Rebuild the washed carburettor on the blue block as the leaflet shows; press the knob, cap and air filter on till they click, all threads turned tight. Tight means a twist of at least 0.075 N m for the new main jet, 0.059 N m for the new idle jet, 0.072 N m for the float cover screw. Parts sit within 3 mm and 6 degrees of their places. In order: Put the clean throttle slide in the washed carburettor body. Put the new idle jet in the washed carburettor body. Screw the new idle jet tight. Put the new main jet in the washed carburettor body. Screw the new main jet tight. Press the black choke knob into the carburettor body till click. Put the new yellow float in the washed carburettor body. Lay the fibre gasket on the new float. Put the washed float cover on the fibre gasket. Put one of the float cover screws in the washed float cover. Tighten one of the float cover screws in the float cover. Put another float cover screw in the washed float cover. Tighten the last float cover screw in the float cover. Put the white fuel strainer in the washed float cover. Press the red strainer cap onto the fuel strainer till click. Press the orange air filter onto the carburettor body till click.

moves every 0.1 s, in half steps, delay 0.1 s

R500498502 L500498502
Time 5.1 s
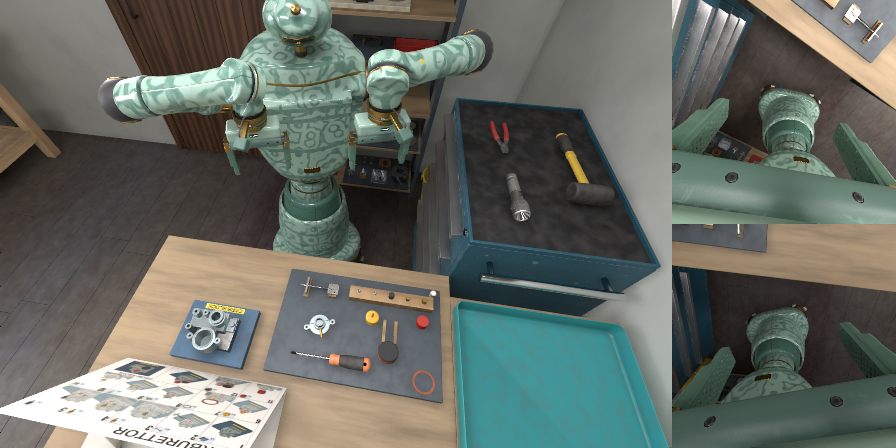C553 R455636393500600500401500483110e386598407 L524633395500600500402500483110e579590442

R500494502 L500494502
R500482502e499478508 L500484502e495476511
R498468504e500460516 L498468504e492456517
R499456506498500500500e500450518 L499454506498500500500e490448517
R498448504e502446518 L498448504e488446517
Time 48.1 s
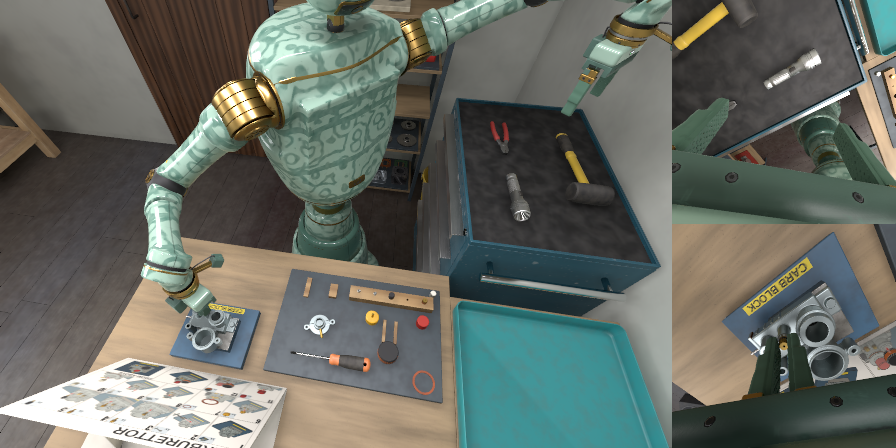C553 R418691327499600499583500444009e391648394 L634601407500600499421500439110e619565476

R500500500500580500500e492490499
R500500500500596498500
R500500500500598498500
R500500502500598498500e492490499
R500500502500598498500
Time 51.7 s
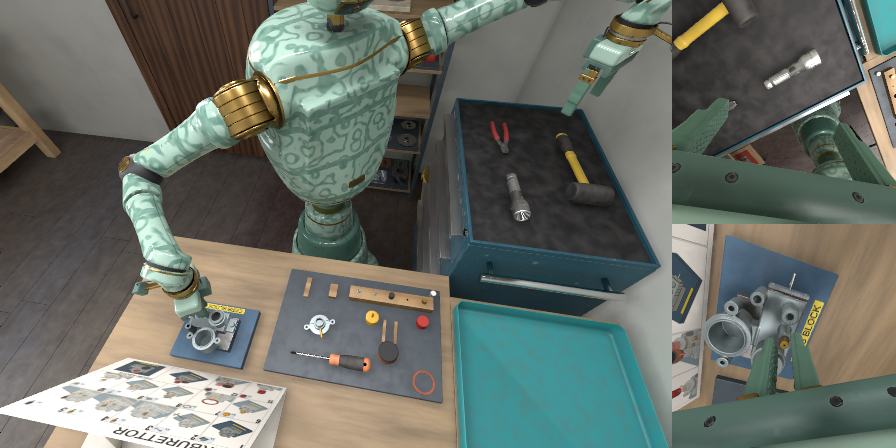C553 R418691327499600500453500588016e383636391 L634601407500600499421500439110e619565476

R500496500500402500500e506510503
R498498500500402502500
R498500502500402502500e506512503
R500500502500402500500
R500498500500402500500e506512503
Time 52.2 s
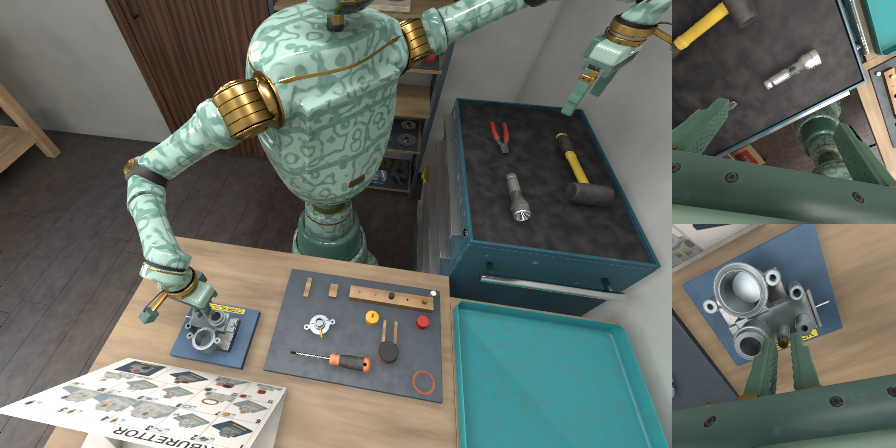C553 R418691327499600499401500515016e385639392 L634601407500600499421500439110e619565476

R500500500500402502500
R500500500500402502500e508512501
R500500500500402500500
R500500502500402500500e508512503
R500500502500402502500
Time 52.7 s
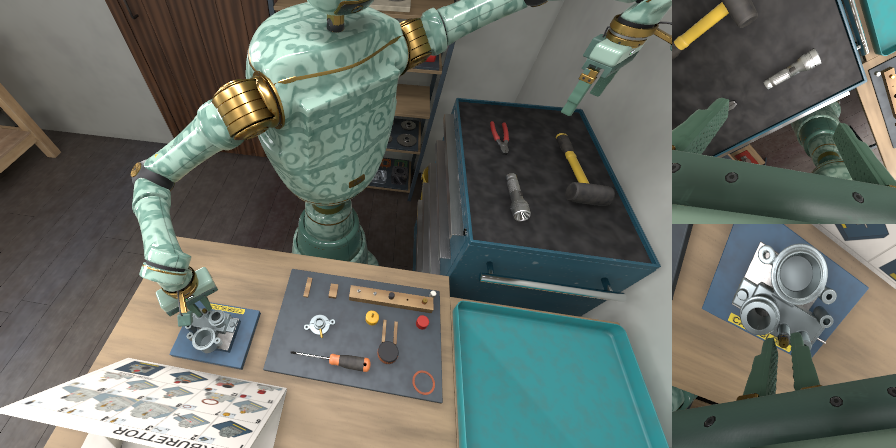C553 R418691327500600499431500428016e387643393 L634601407500600499421500439110e619565476

R500498500500402502500e508514501
R500498500500402502500
R500500500500402500500
R500502500500402500500e513516505
R500502500500402500500
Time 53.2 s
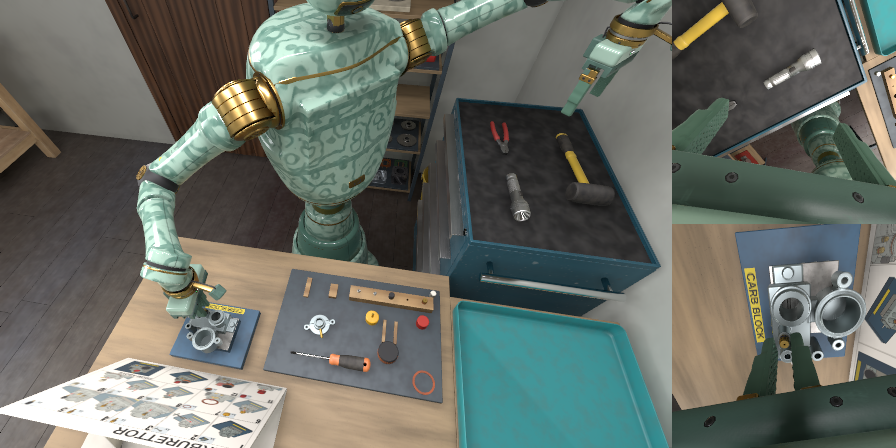C553 R418691327500600500518500402016e390646393 L634601407500600499421500439110e619565476

R500502500500402500500e513518505
R498502502498402500500
R500500502498424500500
R500498500500464502500
hold
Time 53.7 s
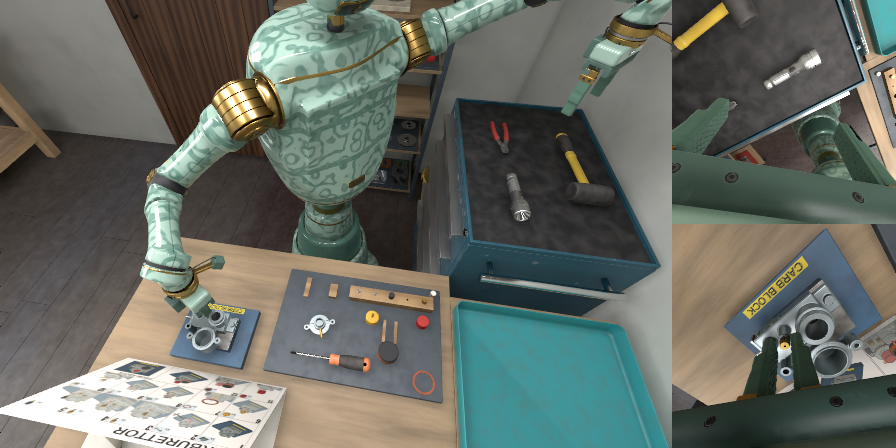C553 R418691327500600499584500446016e392649394 L634601407500600499421500439110e619565476

hold
R500500500500502500492
hold
hold
hold
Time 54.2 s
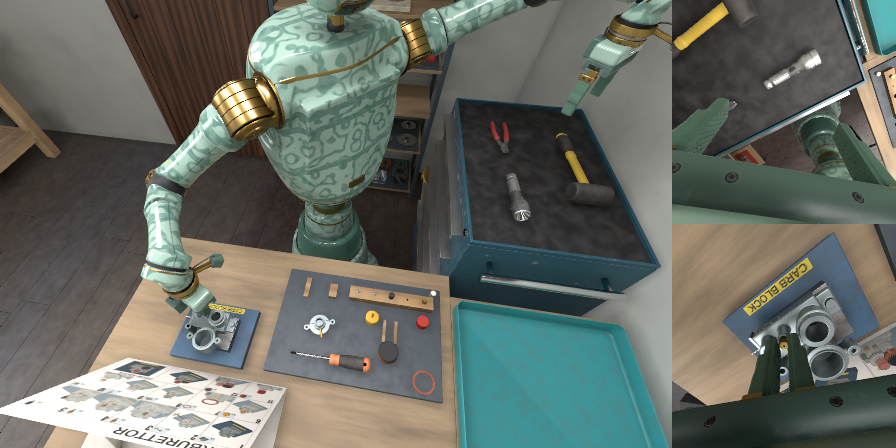C553 R418691327499600500584500446010e391648394 L634601407500600499421500439110e619565476

R500500500500522500497e502504502
R500500500500562500497
R500500500500590498500e492490501
R498500500500598498500
R498500500500598500500e492490499
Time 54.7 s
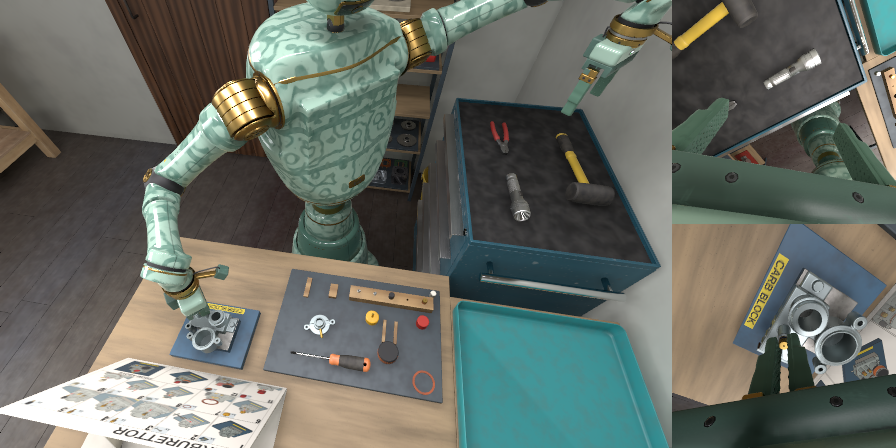C553 R418691327500600500539500408009e390647393 L634601407500600499421500439110e619565476

R498500502500598500500
R498500500500598500500e492488499
R498500502500598500500
R498500502500598500500e492488499
R498500502500598500500
